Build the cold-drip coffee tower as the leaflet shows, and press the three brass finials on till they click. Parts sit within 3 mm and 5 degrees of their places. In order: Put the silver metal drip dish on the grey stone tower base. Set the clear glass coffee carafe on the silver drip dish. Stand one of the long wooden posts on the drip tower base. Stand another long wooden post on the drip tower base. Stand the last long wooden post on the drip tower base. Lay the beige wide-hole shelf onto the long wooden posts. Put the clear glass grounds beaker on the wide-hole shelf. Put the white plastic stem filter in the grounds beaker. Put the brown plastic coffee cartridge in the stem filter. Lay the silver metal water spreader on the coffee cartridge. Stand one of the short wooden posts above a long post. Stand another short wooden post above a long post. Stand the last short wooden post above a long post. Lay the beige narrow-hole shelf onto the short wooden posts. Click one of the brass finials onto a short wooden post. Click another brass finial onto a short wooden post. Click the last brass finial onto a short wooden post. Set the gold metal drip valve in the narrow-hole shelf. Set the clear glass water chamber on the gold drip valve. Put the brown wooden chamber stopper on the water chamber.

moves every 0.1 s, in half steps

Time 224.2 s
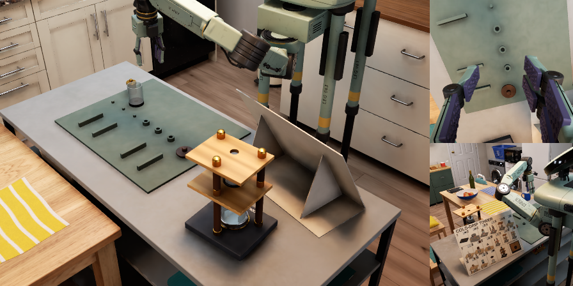C536 R444683626494599511587500548056e519655577

R445512600e419508538
R450524593504500502500e426516537
R454540593e423534534
R455558587504500502500e432538529
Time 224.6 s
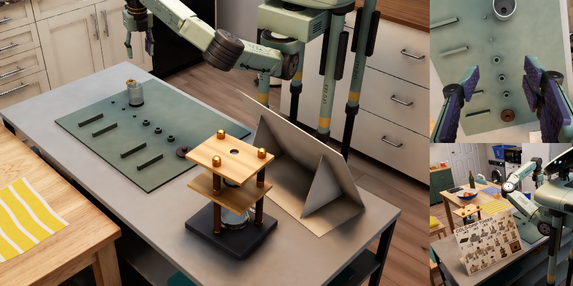C536 R433688647494599513587499548056e502659585

R460566581503500504500e446530529
R462572582505500504500
R463574580
R464574578
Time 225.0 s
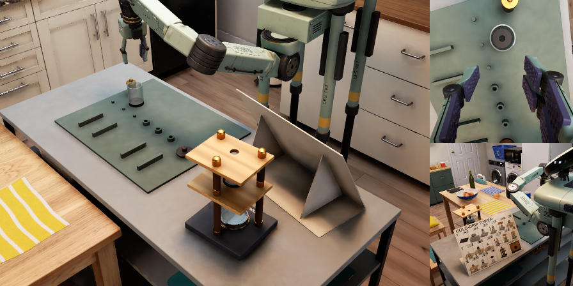C536 R425702664492599515587499548056e491665592

R466574579503500504500
R468572580
R469572581504500502500
R471570577504500502500
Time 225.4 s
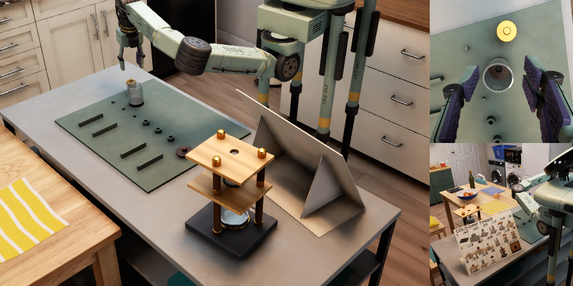C536 R419717681492598516587500548056e481671601

R473568574
R479552557503500504500
R485534539
R492516516
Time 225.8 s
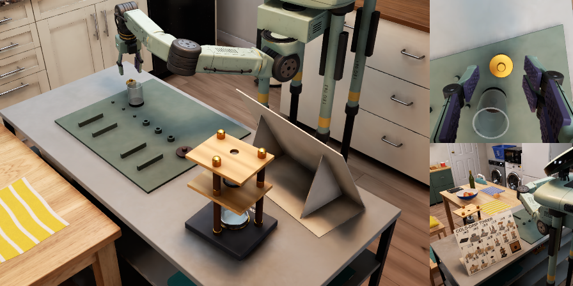C536 R415728693491598518588500548056e474676610

hold
hold
R498500499
R500502500
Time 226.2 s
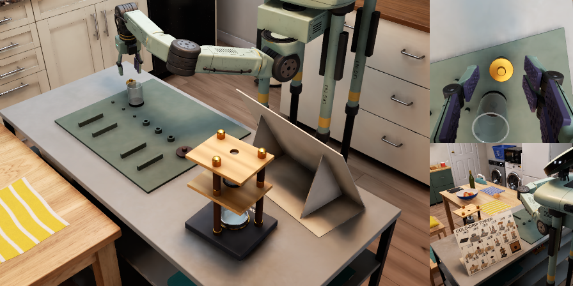C536 R414729694490598518588500548056e474676610

R500512500
R501522498
R499538497
R498544499
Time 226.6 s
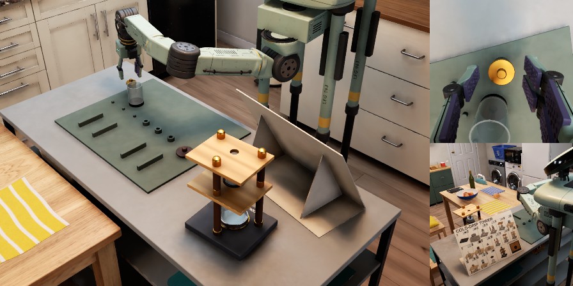C536 R414734693490598518588500548056e474678610

R500538500
R502522501502500501494
R501510498
R498506499500500500475
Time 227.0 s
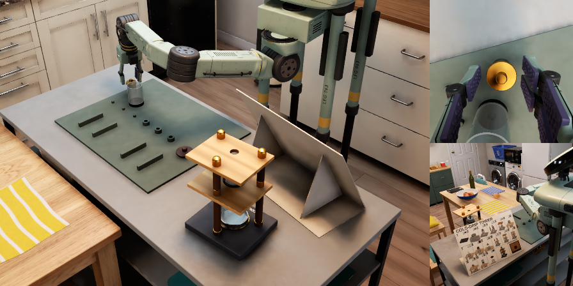C536 R414739693490598519587500548048e473681609

R500504500
hold
R500502500
hold
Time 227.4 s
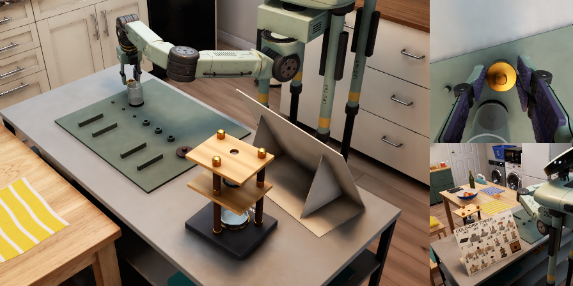C536 R414739693490598518588500548039e473681609

hold
R500484500
R500462500
R500426500
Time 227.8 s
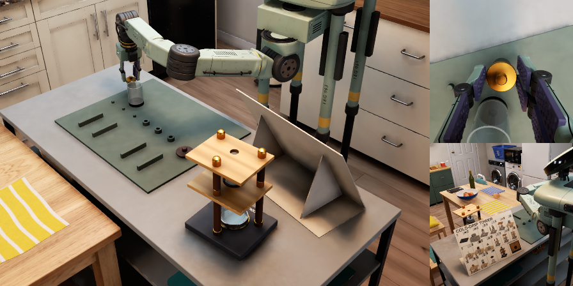C536 R414734693490598518588500548039e473680609

R502404496
R509400482500496500500
R519414465500490500500
R533430438500484500500
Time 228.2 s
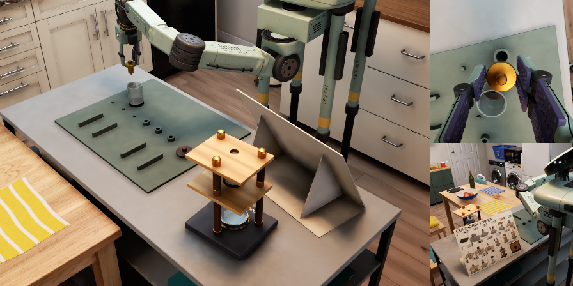C536 R417715688489598518585500552039e477671608

R544438415500480500500e553472432
R550444402501476498500e554500422
R553446397499476497500e559502424
R552450398499476497500e566490432
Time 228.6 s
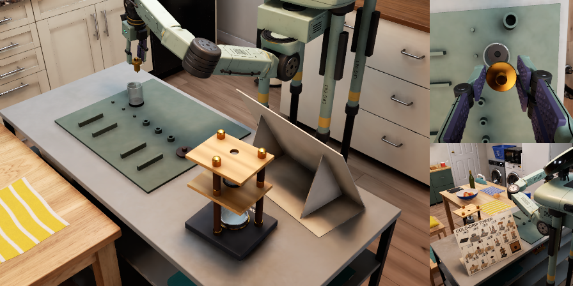C536 R427704669486598516576500565039e488668592

R553450401498476499500e575480437
R555454400498474499500
R554458399499474497500
R553462397501476498500
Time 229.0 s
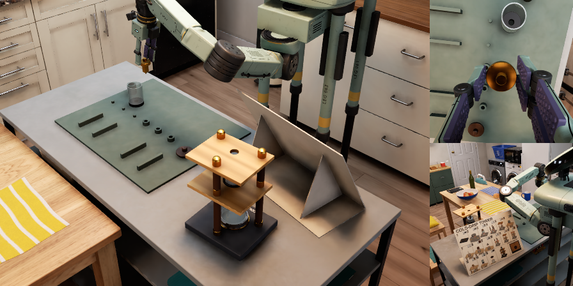C536 R438695648483598513563500578039e505664580

R552466398501476498500
R554468395498474499500
R554470399499476497500
R555470396499474497500
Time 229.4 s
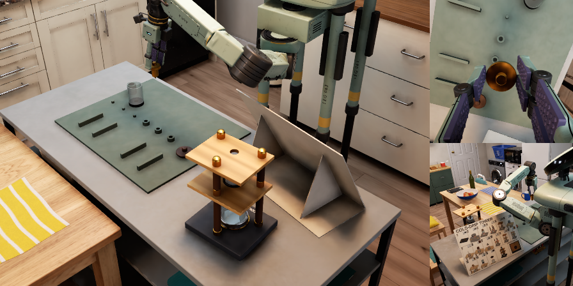C536 R449688627482598510548500588039e523664570

R554470399501474498500e592494476
R552470398500474500500e591494482
R553470397498476499500
R554472395498476499500
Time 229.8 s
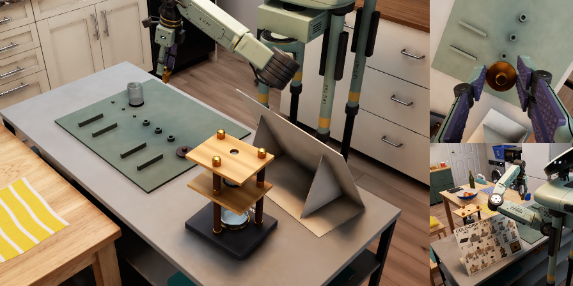C536 R460682606480598507532500595039e542663566

R553472397500476500500
R555472398500474500500
R554472399499474497500
R553472397499474497500
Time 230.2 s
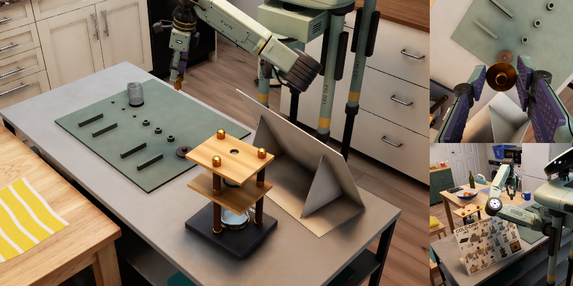C536 R471676585480598503514499599039e556664565

R552474398500476500500e560490509
R555474398500474500500
R554474399498474499500
R553474397498474499500
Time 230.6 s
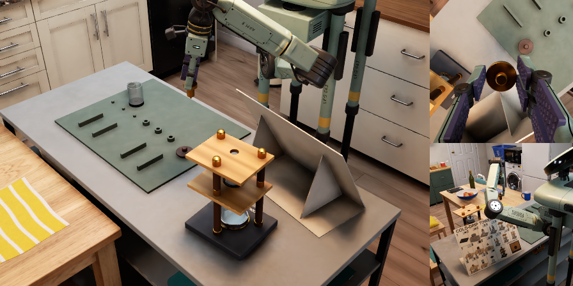C536 R481671564479598500497499600039e567663567

R553474397498476499500e540472522
R555472396498474499500e536466527
R554474399498474499500e522476519
R552478398497474501500
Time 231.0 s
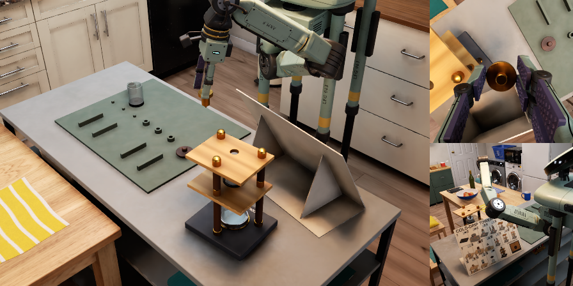C536 R493666542480598496478499598039e574658570

R552484398498476499500
R555494398498474499500
R554506395498474499500
R550528402498476499500
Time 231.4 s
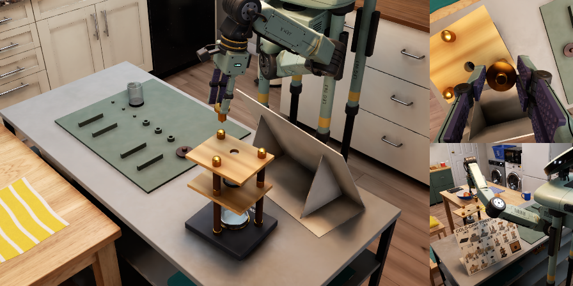C536 R504665521481598493461499592039e574657571

R546544411498478499500
R532544434497484501500
R520534459497490501500
R507518481
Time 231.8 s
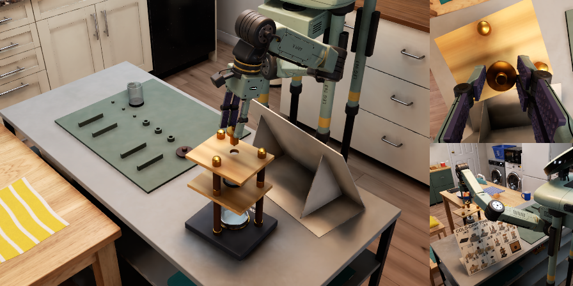C536 R510673509482598490452500588039e575661569

hold
R498500499
hold
R500500500
R499510502
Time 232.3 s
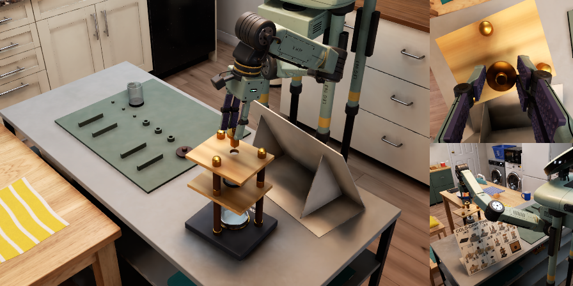C536 R510674509482598490452500588039e576661569

R499520502501500498500
R500524500
R500524500
R500534500
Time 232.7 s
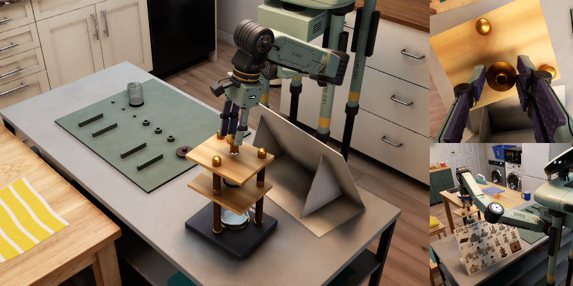C536 R510679509482598490452500588039e577664569

R500542500
R500538500
R499528502
R502514501
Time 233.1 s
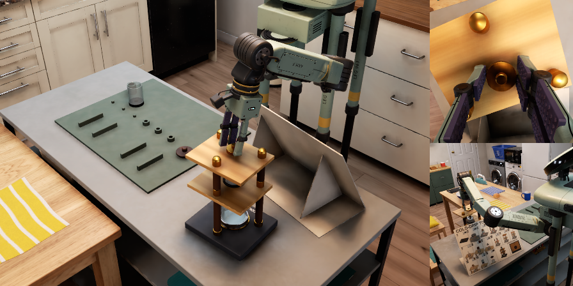C536 R510686509482598490452500588039e581668568

hold
hold
hold
R500502500500500500513
hold
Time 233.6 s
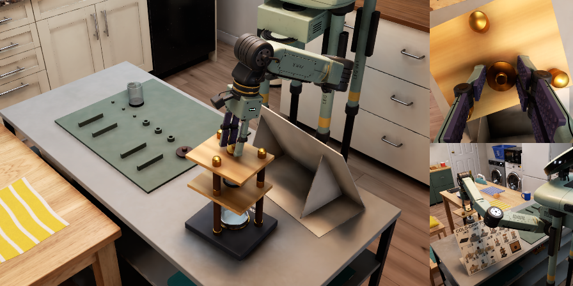C536 R510686509482598490452500588039e581668568

hold
hold
hold
hold
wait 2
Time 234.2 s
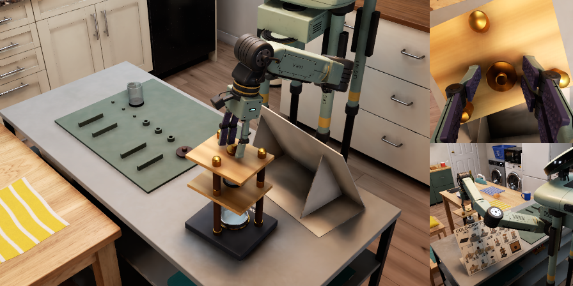C536 R510687509482598490452500588052e581668568

R500482500
R498464504500500500522
R492450512
R485448526
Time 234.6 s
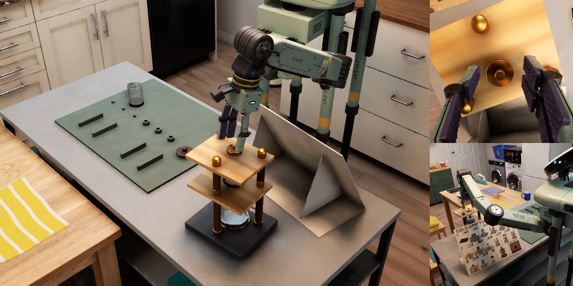C536 R509681510482598490452500588057e579665569

R471462550499500502500
R459480576
R451496592499500502500
R445498598499500502500
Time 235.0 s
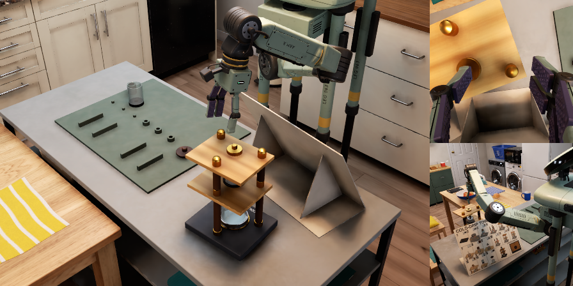C536 R502675524481598489452500588074e580662570

R444500602
R443498603501500503500
R444498602500500504500
R443498603
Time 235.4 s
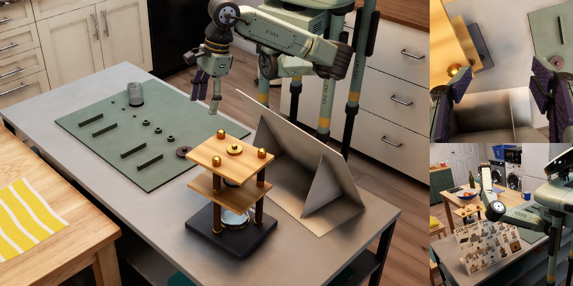C536 R491675544480597488452501588074e580659572

R443500603501500503500e476486499
R445500600501500503500e470484498
R444500602
R445498600501500503500
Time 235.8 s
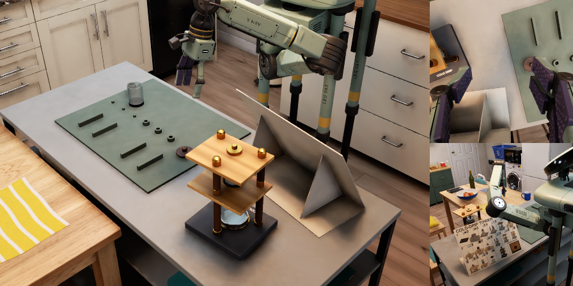C536 R479675565479597487451501587074e574655572

R445498600500502504500e445496489
R445500600e437498487
R444500602499500502500e426498488
R445498600499500502500e421492497
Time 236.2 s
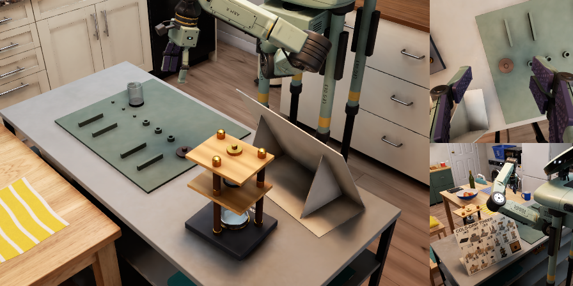C536 R468675586477596487452500587074e561653571

R447498599e420490503
R445500600500500504500e411494505
R444502602e406494510
R444504602e397500514
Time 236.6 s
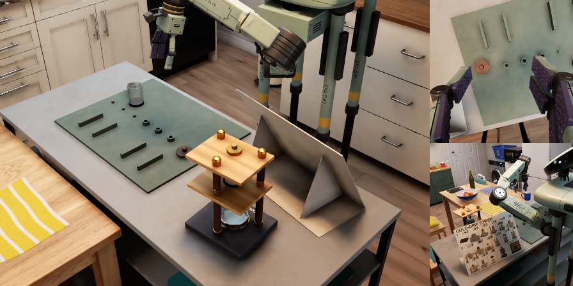C536 R457675607475596486452500587074e543651572

R445506598499500502500e400498522
R445508598498500504500e396506527
R444512602e400498536
R444518602500502504500e400506540
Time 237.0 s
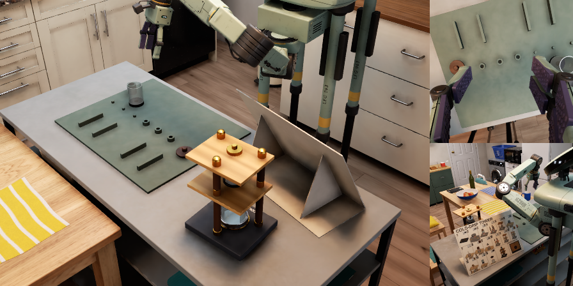C536 R445677628474595485451500587074e522651578

R449534591e408516538
R454552584e420520537
R458568577499500502500e437514534
R460578572e432532529
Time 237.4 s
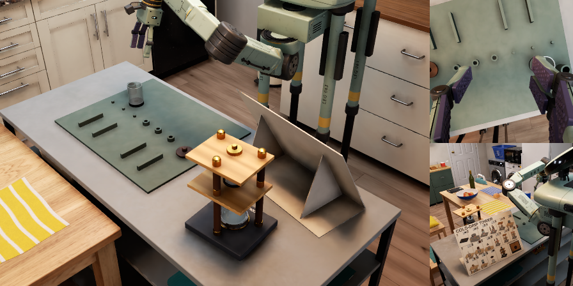C536 R436686646473595484451501587074e505653587

R464588565e429552523
R466592561501500503500e435554524
R467592559500500504500
R467590562
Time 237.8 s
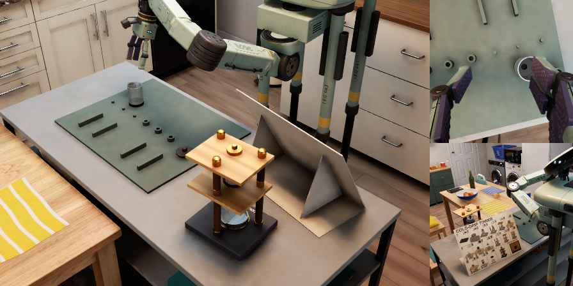C536 R428704659472594484451500587074e491663593

R467588558
R469584554501502503500
R477564542
R484542528
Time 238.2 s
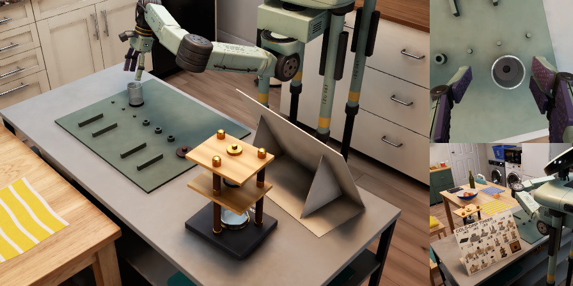C536 R423721671470594483452500588074e482668601

R492522512
R497508501500500500500
hold
R500498500
R500502500
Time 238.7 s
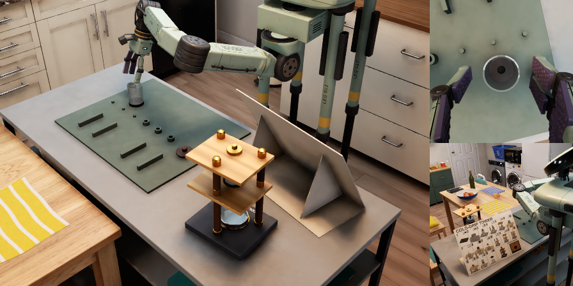C536 R422724672470594483452500588074e481670602

R500516500
R500536500
R502556501
R502568501
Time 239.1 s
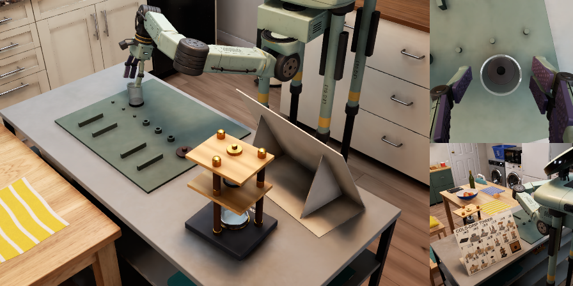C536 R422730672470594483452500588074e480672601

R500556500
R500536500500500500494
R502518501
R500508500500500500475
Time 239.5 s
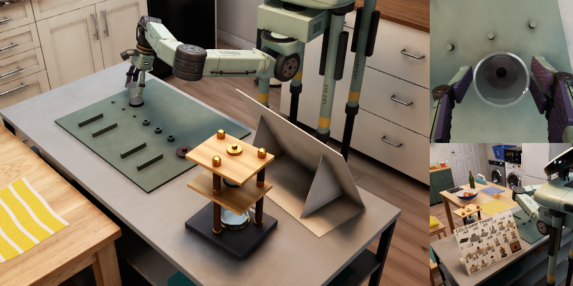C536 R422739672470594483452500588069e479676601

R500504500
hold
R500502500
hold
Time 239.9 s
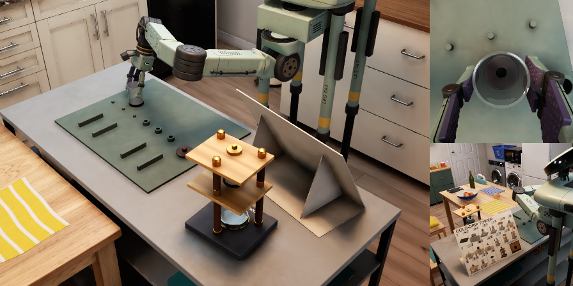C536 R422739672470594483452500587057e479676601

hold
R503486495
R504466487
R511440468e527478471
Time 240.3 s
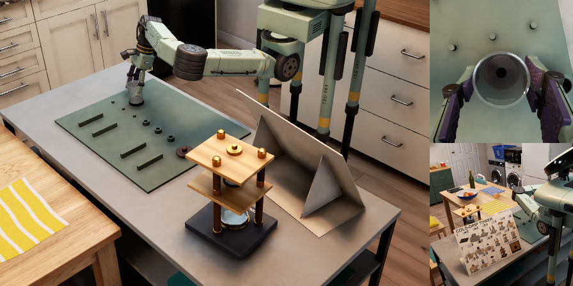C536 R422736671470594483452500588057e480675600

R519424447e541472458
R524416434e551470449
R526414428500500500500
R529414427
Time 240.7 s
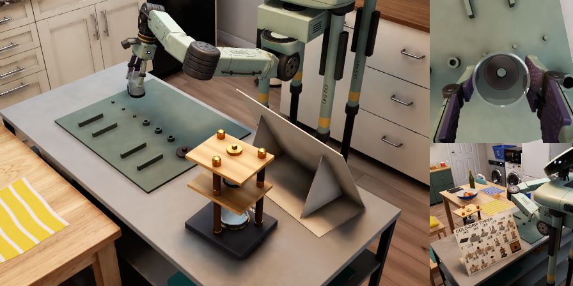C536 R426720659470594484452499588057e490669590

R532414426
R532414425
R534418425
R537430420
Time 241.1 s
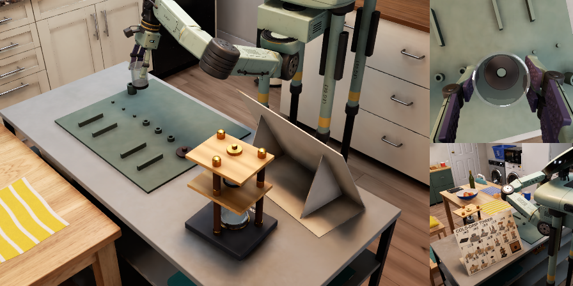C536 R433703644470594484452499588057e503663581

R542440409
R547454405e576508453
R550464402e575516456
R553470401e581520457
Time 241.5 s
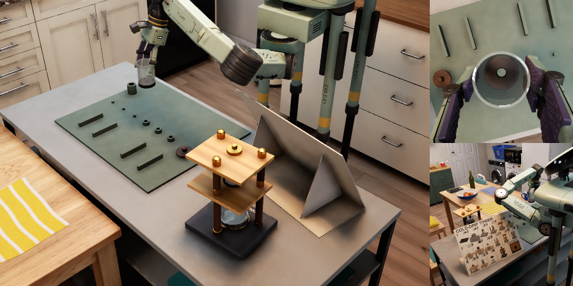C536 R442692625470594484452499588057e519664572

R554470399e583518463
R555470402e593502474
R555468400e603490481
R557468406
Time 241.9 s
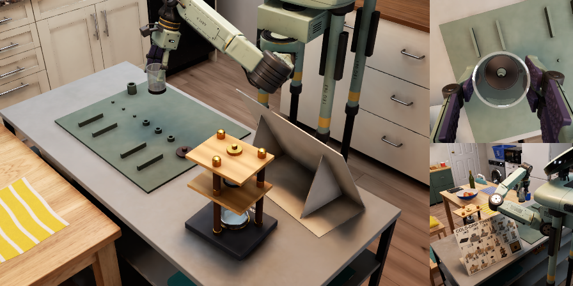C536 R453686604470594484452500588057e539666565

R557468406e590496493
R557470406e593492501
R558468404
R559468406e579496507
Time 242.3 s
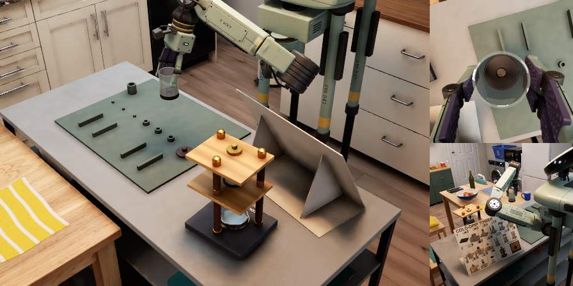C536 R465680585470594484452499588057e557666564

R560470405e578488514
R561468403
R558468408498500499500
R559470406e548496515
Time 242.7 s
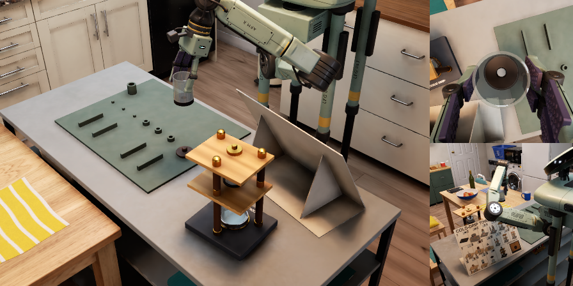C536 R477673565470594484452500588057e571665566

R558470408e549482522
R559468406
R560468405
R560476405
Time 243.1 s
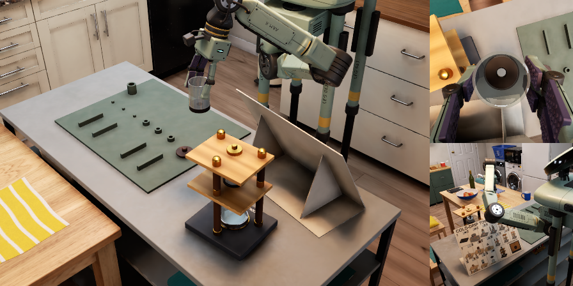C536 R489667546470594484452500588057e579664569

R561482403
R559494402
R559506402
R555514405
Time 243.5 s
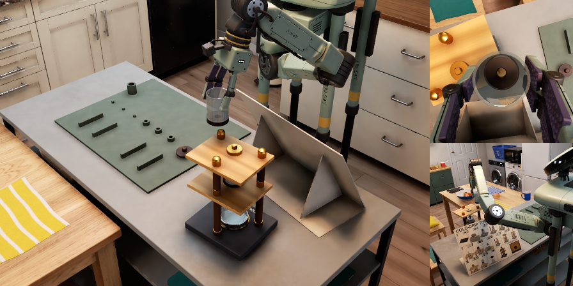C536 R502665525470594484452500588057e581665570

R552514412
R539512430
R526508452
R511504477
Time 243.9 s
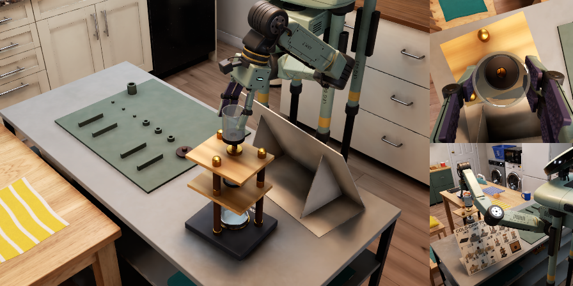C536 R511668510470594484452500588057e581666569

hold
hold
hold
hold
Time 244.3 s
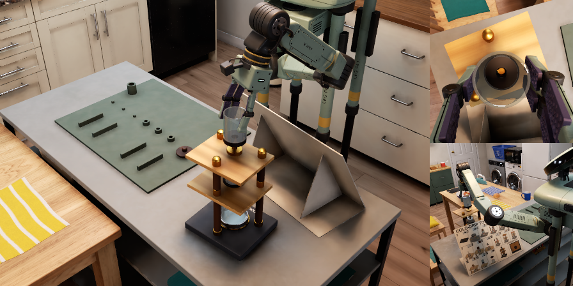C536 R511668510470594483452500588057e581666569

R498510499
R498518499
R500522500
R500520500e513506502
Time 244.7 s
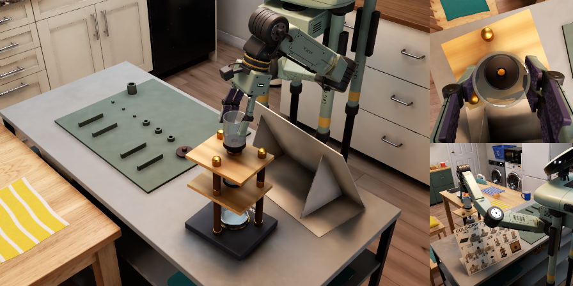C536 R511671509470594483452501588057e582668569

R500518500e512502503
R500516500e513498506
R500510500e509498504
hold
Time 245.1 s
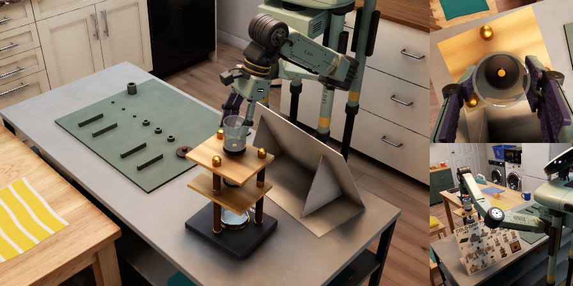C536 R511674509470594483452500588057e584668569

hold
hold
R500500500500500500513
hold
hold
